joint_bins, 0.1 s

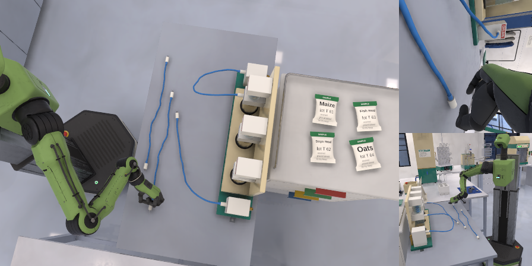R joints -48 66 121 -99 72, 170 -540 39, -55 -51 -66, 68 -73 0, 14, tips 17 26 107, 17 68 108, 7 43 74, -10 40 66. Torso joints 670. Base. Camera 336 -692 1533, 13 19 -97, 81 -59 -1

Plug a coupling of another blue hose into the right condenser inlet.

126 127 124 137 133 37 128 128 128 128 128 128 128 128 128 128 128 128 128 128 128 128
